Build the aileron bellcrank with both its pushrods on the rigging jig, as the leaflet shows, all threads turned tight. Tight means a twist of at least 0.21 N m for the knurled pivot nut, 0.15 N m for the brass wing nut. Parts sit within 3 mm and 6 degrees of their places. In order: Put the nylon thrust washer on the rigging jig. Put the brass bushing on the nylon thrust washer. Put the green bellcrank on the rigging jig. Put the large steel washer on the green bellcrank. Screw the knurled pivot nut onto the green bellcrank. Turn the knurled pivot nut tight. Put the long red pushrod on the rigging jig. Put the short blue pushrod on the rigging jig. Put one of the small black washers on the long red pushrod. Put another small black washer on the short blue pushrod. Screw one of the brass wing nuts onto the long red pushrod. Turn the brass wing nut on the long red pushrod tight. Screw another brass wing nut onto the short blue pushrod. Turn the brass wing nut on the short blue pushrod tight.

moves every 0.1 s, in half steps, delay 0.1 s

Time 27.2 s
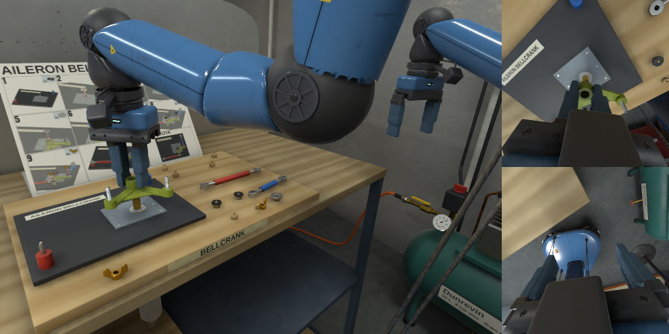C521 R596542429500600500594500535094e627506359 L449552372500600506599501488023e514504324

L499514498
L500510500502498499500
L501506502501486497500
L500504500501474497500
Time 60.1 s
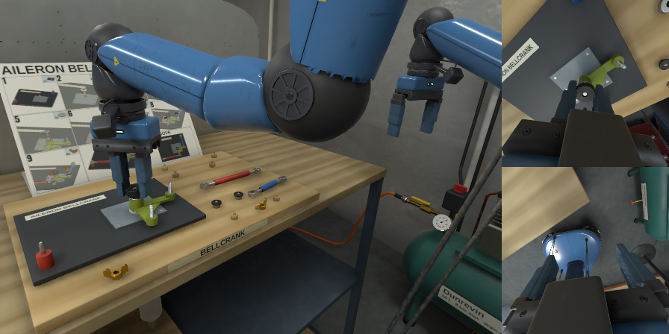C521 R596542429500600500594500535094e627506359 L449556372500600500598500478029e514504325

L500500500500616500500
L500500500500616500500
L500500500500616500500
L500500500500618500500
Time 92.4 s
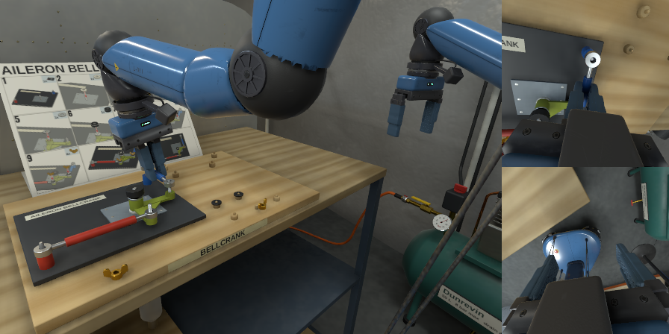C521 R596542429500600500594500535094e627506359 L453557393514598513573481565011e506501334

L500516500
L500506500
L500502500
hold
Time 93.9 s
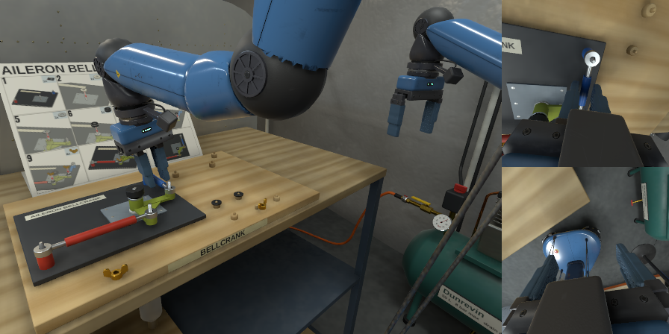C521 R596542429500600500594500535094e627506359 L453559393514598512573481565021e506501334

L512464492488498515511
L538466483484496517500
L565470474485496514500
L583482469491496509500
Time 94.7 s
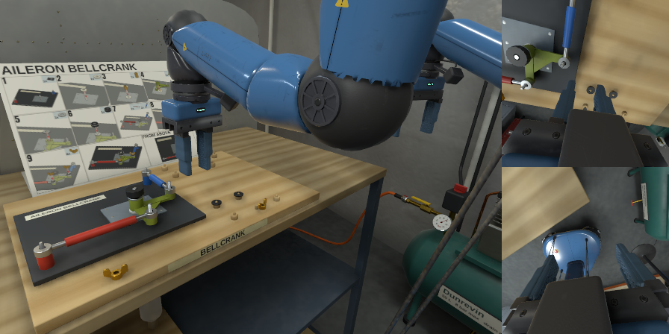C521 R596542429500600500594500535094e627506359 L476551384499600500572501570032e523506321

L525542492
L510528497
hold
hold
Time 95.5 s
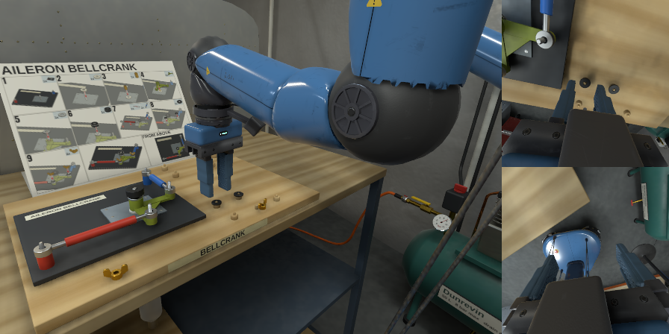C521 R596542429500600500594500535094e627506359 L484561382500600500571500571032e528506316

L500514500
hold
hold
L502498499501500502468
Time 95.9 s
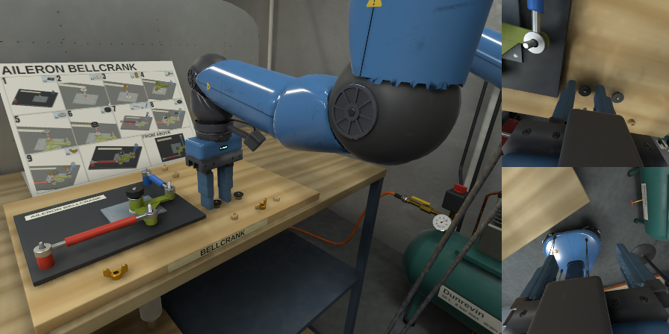C521 R596542429500600500594500535094e627506359 L483566382500600500571500571032e528506315

hold
L500500500
hold
hold
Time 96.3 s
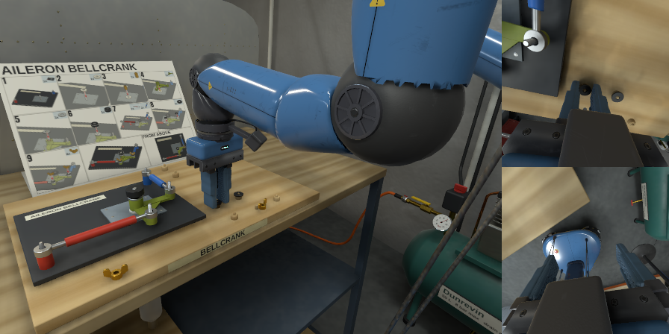C521 R596542429500600500594500535094e627506359 L484566382500600500571500571019e528506315

hold
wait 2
L500484500
L496470497500496500500
L483470484499478498500
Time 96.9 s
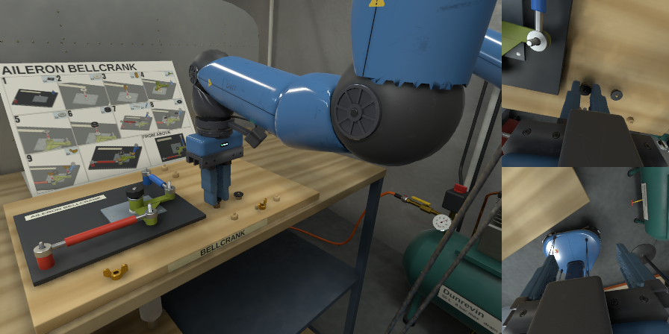C521 R596542429500600500594500535094e627506359 L484563382499600500571500571019e528506315

L467474470499456498500
L447470453500432500500
L432464441500412500500
L427462436498406501500
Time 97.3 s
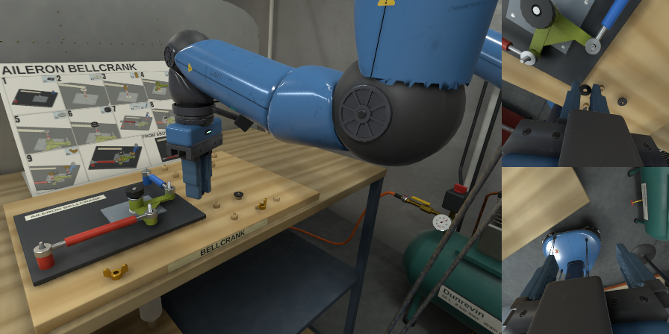C521 R596542429500600500594500535094e627506359 L474557374500600501536499593019e528506315

L431462439498410501500
L444470452498428501500
L461478468498450501500
L480488483498474501500
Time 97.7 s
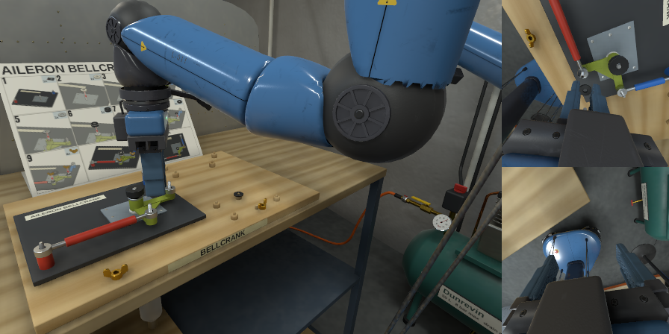C521 R596542429500600500594500535094e627506359 L461549362500600500476500597019e525506316

hold
hold
hold
L500518500
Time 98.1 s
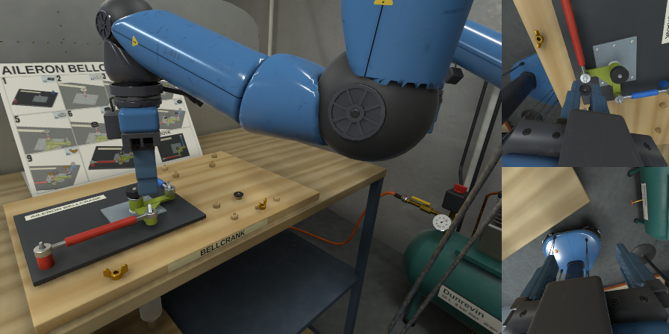C521 R596542429500600500594500535094e627506359 L459548361500600500469500595019e524506317

L499536498
L499528498
L500514500
L500510500
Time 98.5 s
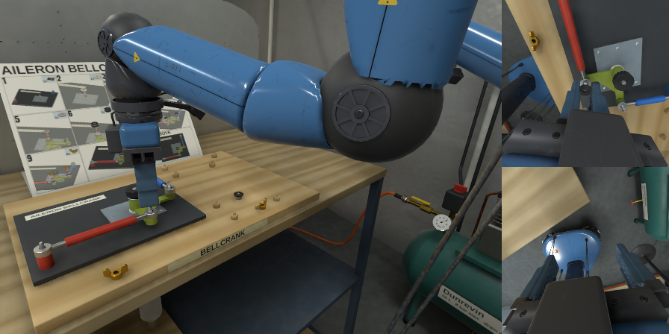C521 R596542429500600500594500535094e627506359 L459554360500600500470500595019e525506317

L500508500
hold
hold
L500500500
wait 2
L500508500
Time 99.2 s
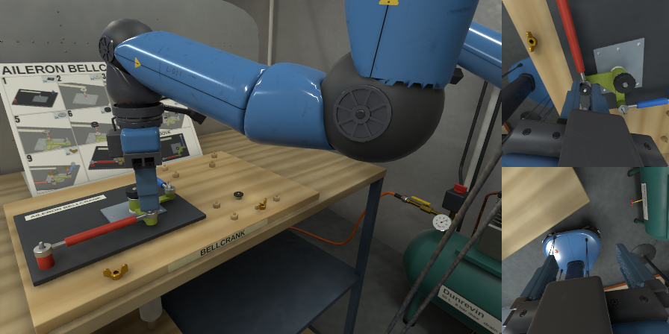C521 R596542429500600500594500535094e627506359 L459555361500600500470500595019e525506316

L500516500
L502512499
L502506499500500500510
L500502500
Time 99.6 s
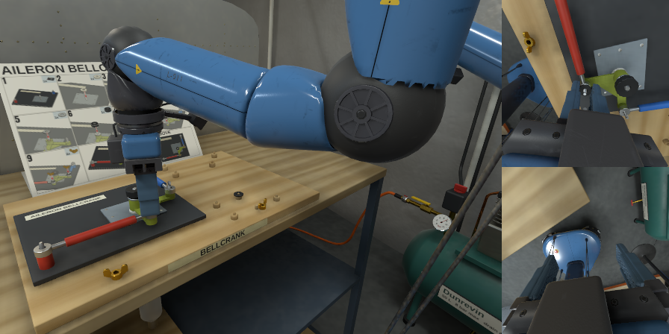C521 R596542429500600500594500535094e627506359 L459558360500600500470500595019e525506316

hold
hold
hold
hold
L500488500
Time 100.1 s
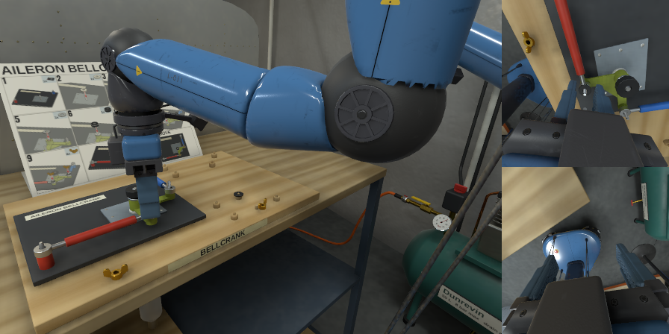C521 R596542429500600500594500535094e627506359 L459558361500600500470500595029e525506316

L503476501
L514466511500510500500
L530462528500522500500
L553480547500538500500
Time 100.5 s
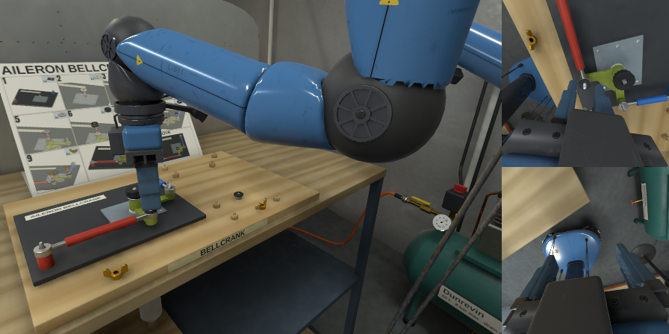C521 R596542429500600500594500535094e627506359 L460553362500600500472500596029e526506316

L573502564500550500500
L581516571502556499500
L579524572502558499500
L578528570500556500500
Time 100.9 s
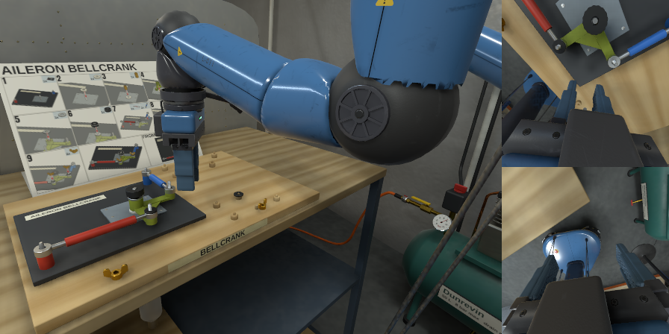C521 R596542429500600500594500535094e627506359 L475552375500600500508500600029e528506315

L575526567500554500500
L561520554501544497500
L544514538501532497500
L523508520502516499500
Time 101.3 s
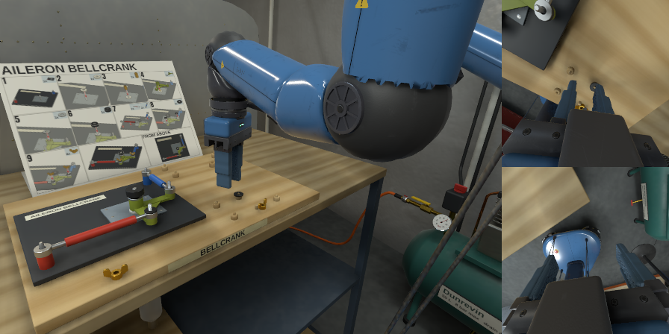C521 R596542429500600500594500535094e627506359 L491558389499600499545501589029e527506318

L506502508
hold
hold
hold
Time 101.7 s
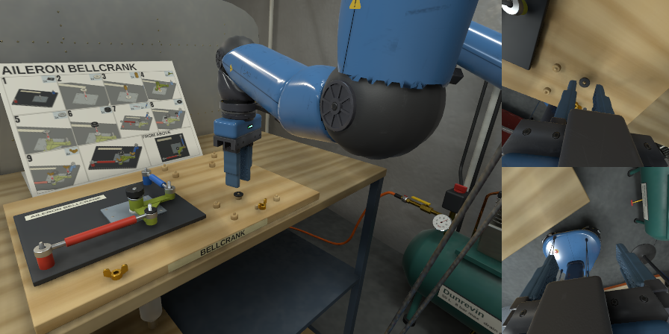C521 R596542429500600500594500535094e627506359 L494559391500600500552500586029e527506319

L500500500
L502512499
L501536497
L501540497
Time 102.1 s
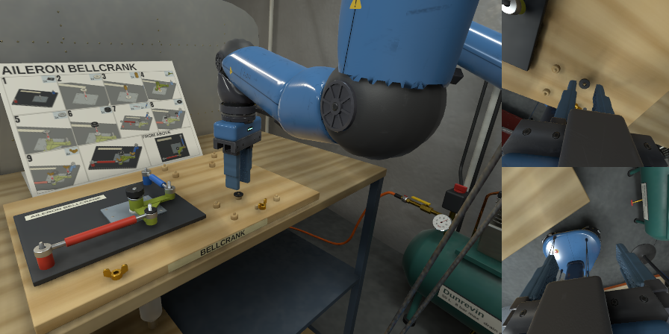C521 R596542429500600500594500535094e627506359 L494561391500600500551500586029e527506318

L501522497
L502506499
L500502500
hold
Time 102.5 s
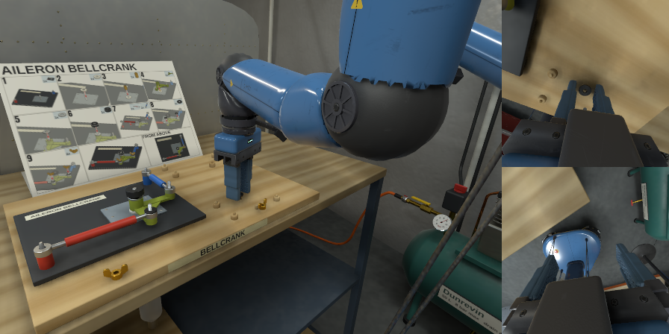C521 R596542429500600500594500535094e627506359 L494566391500600500551500586029e527506318

hold
L500498500500502500471
hold
L500500500500500500500
hold
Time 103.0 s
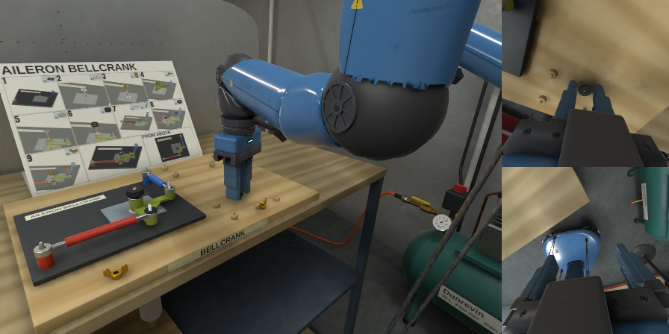C521 R596542429500600500594500535094e627506359 L494566391500600500552500585027e527506318

hold
hold
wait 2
L500484500
L497470499
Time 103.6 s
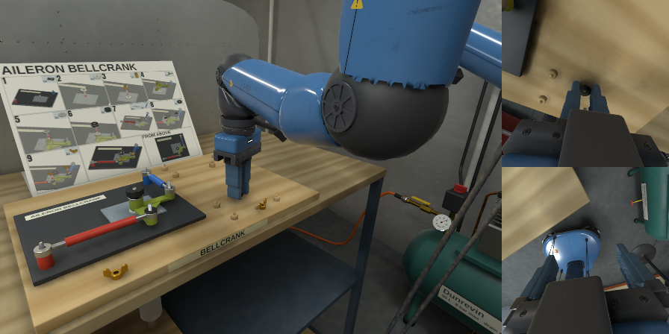C521 R596542429500600500594500535094e627506359 L494565391500600500552500585019e527506318

L476470492
L451474487
L428470483
L413464479
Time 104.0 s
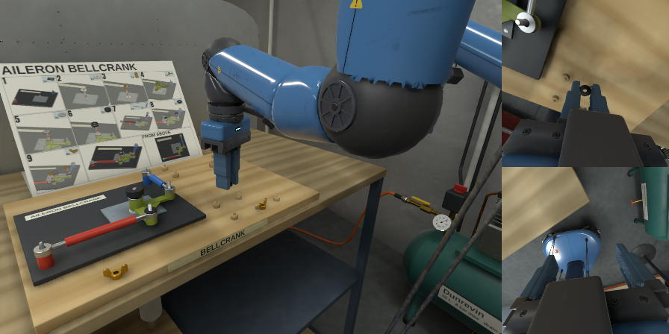C521 R596542429500600500594500535094e627506359 L486559389500600500552500585019e526506319

L407462476
L408462477
L426470482
L448478486
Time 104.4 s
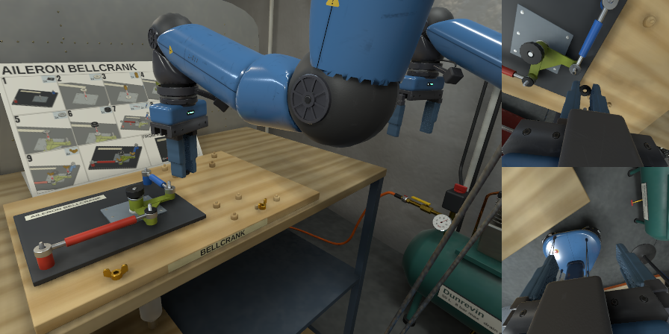C521 R596542429500600500594500535094e627506359 L466551384500600501552499585019e520505324

L474488493
L492496497
hold
hold
L501518502
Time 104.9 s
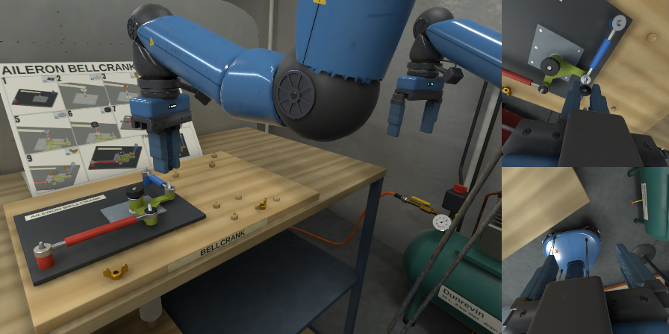C521 R596542429500600500594500535094e627506359 L461549383500600500552500585019e517504326

L501534502
L500528500
L500514500
L502508499
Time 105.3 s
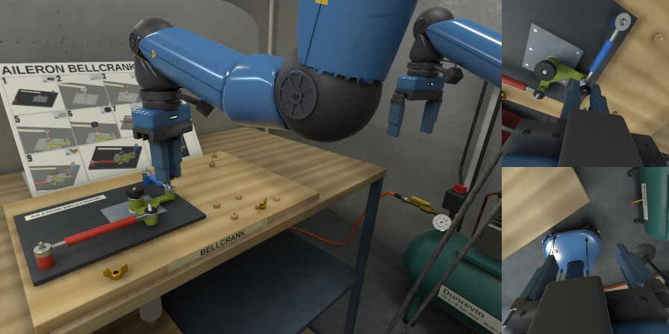C521 R596542429500600500594500535094e627506359 L461554383500600500552500585019e517504326

L502508499
hold
hold
hold
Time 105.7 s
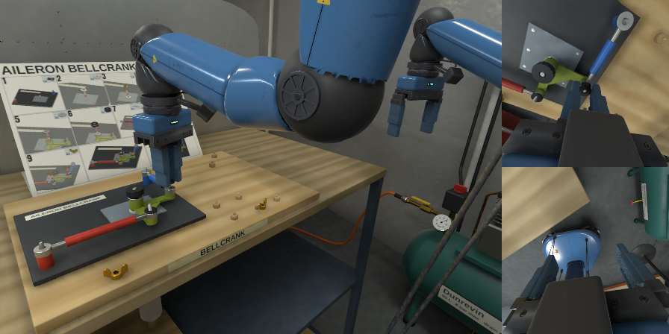C521 R596542429500600500594500535094e627506359 L461555383500600500552500585019e517505326

L500508500
L500516500
L500514500
L500506500500500500510
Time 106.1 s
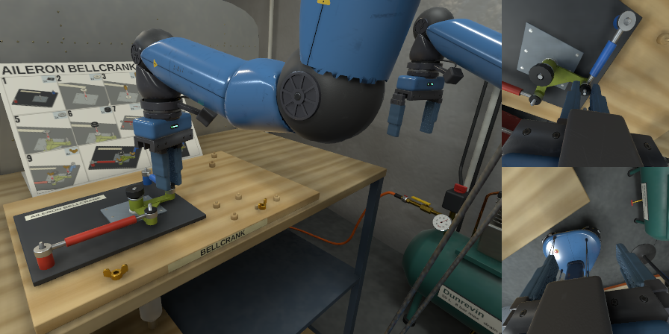C521 R596542429500600500594500535094e627506359 L461558383500600500552500585019e517505326

hold
L500500500
hold
hold
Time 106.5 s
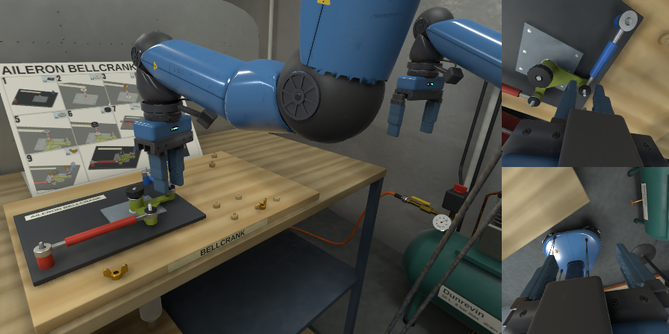C521 R596542429500600500594500535094e627506359 L461558383500600500552500585029e517505326

hold
L500488500
L502474499
L517466498
L539464498500500500513
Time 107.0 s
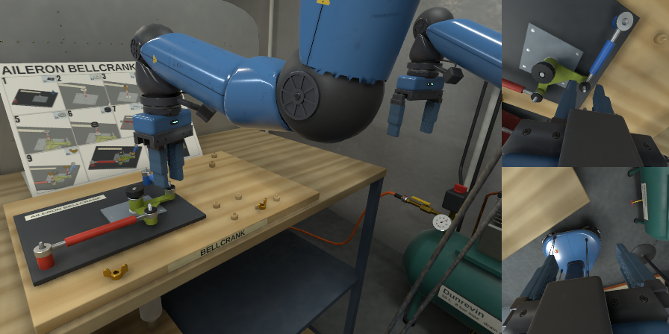C521 R596542429500600500594500535094e627506359 L462554383500600500552500585029e517505326

L570482496
L594504495
L603518495
L601524496
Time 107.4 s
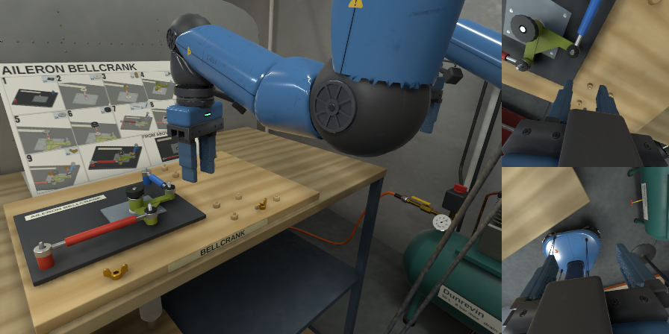C521 R596542429500600500594500535094e627506359 L479552382499600500552500585042e524506320

L601528496499502498500
L595528497
L579522496
L556516496502500499500
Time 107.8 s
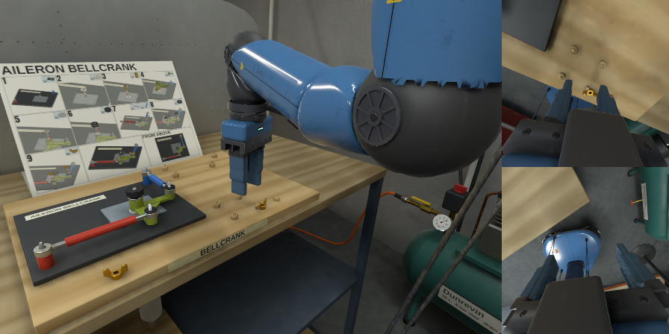C521 R596542429500600500594500535094e627506359 L500558381500600499553501585042e531506309

L530510498
hold
hold
hold
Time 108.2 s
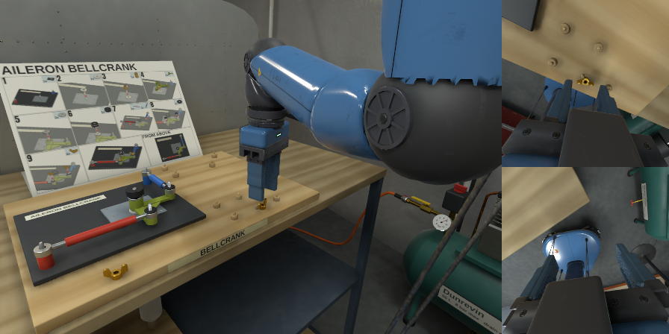C521 R596542429500600500594500535094e627506359 L506560381500600500553500585042e532506305

hold
L501514502500498500500
L500528500500496500500
L500530500
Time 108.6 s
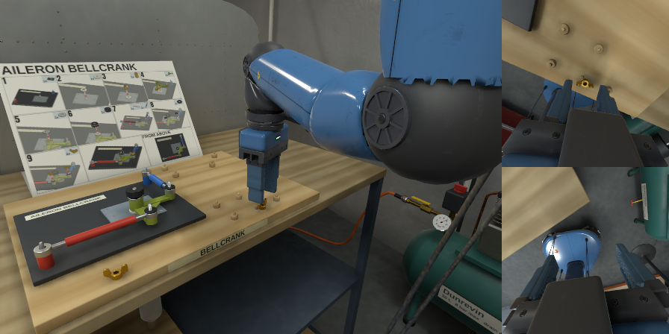C521 R596542429500600500594500535094e627506359 L506562381500600500552500586042e532506305

L500526500500498500500
L500518500
L500510500
hold
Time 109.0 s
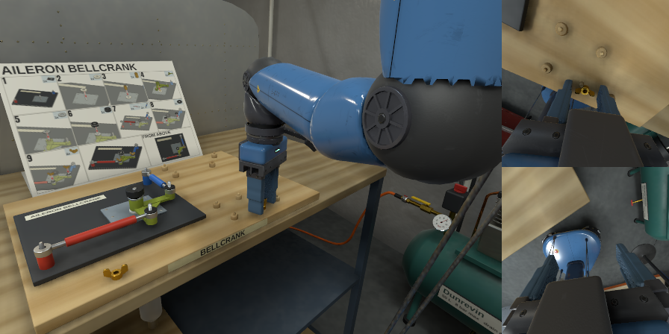C521 R596542429500600500594500535094e627506359 L506567381500600500551500586042e532506305

hold
L500498500500500500460
L500500500500500500460
L500500500500500500460
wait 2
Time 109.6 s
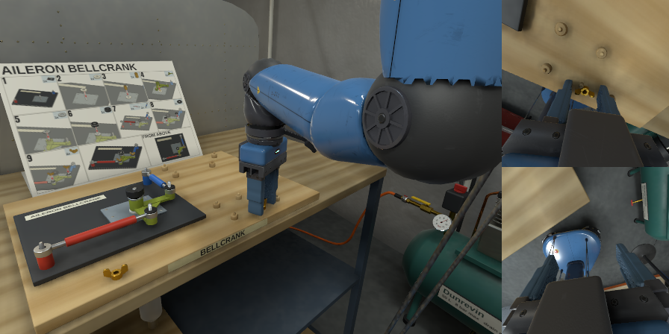C521 R596542429500600500594500535094e627506359 L506567381500600500551500586041e532506305

L500500500500500500470
hold
hold
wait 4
L500484500
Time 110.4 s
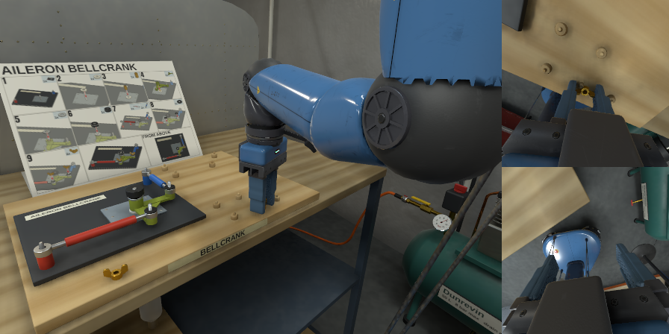C521 R596542429500600500594500535094e627506359 L506567381500600500551500586029e532506305

L497470499500496500500
L483474493500472500500
L468484485500444500500
L456486480500422500500
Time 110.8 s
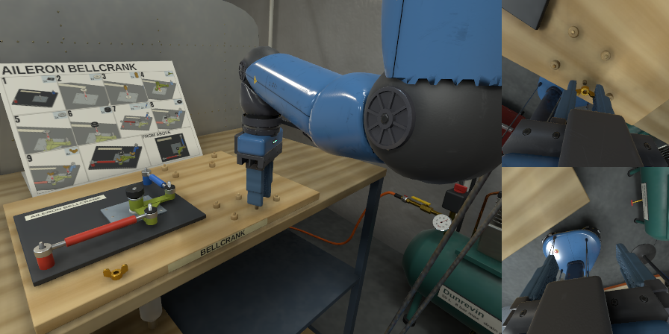C521 R596542429500600500594500535094e627506359 L503562380500600500537500593029e532506305

L445482476500406500500
L441480476500398500500
L443482475498396501500
L442482474498396501500
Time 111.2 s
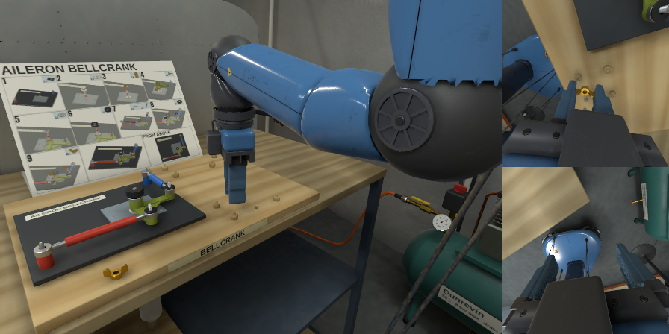C521 R596542429500600500594500535094e627506359 L491559375501600500465500594029e533506307

L442482474501396502500
L443482475500398500500
L443482475498398501500
L443482475498398501500
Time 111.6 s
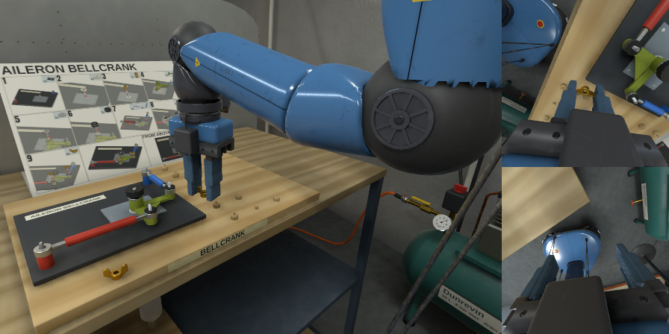C521 R596542429500600500594500535094e627506359 L478555369501600501409500541029e532506310

L443482475500396500500
L443482475500396500500
L444482474498400501500
L453486479498418501500
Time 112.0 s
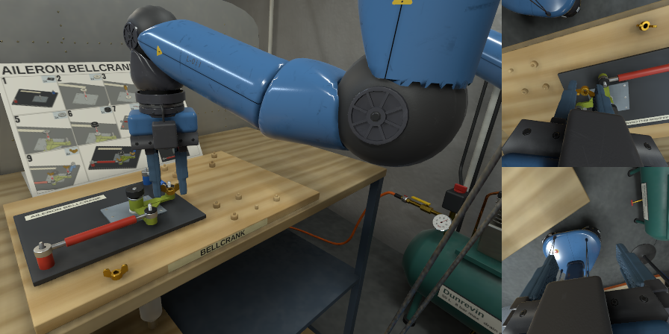C521 R596542429500600500594500535094e627506359 L465551363500600501407501463029e528506314

L468490485498440501500
L483494493500468500500
hold
hold
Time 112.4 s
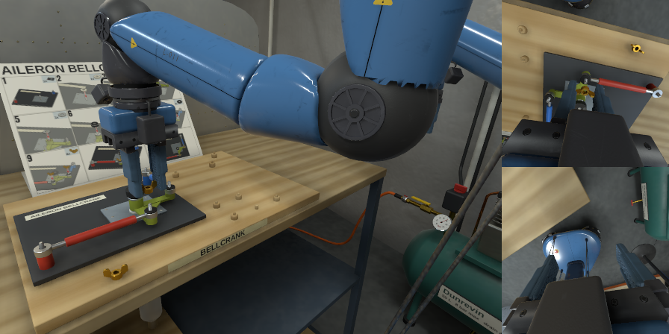C521 R596542429500600500594500535094e627506359 L459549361500600500428501431029e524506317

hold
hold
L499514498
L501528497
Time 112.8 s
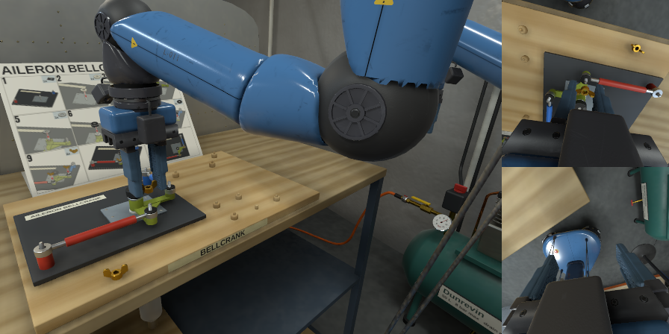C521 R596542429500600500594500535094e627506359 L459549361500600500427500431029e524506317

L502524499
L500514500
L500508500
L502508499
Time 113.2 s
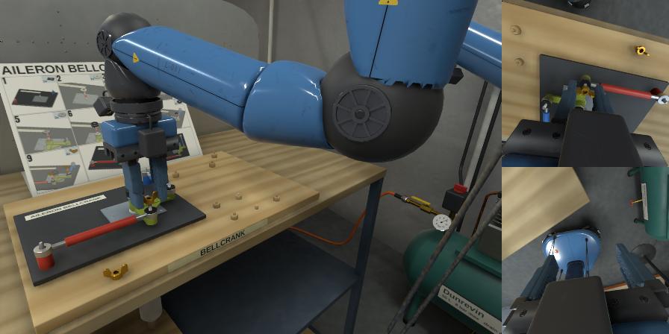C521 R596542429500600500594500535094e627506359 L459554360500600500427500431029e525506316

hold
hold
hold
L500506500
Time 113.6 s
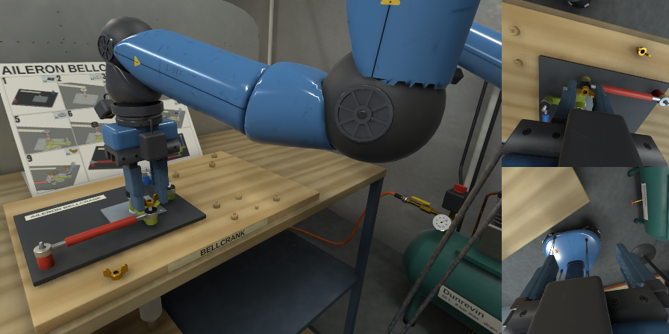C521 R596542429500600500594500535094e627506359 L459555360500600500427500431029e525506316

L500510500500508500500
L500506500500548500500
L498502501500594500500
L498502501500614500500
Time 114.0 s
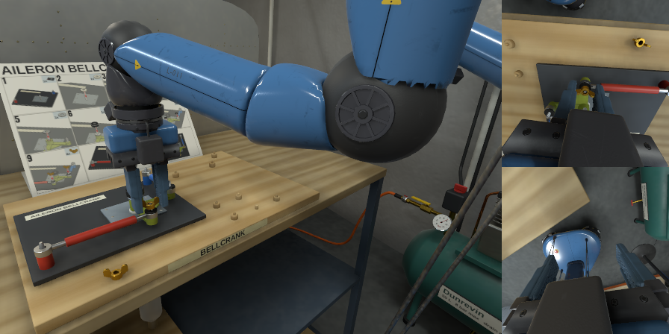C521 R596542429500600500594500535094e627506359 L459556360500600500412500452029e525506316

L500502500500616500500
L500502500500616500500
L500502500500618500500
L500502500500618500500
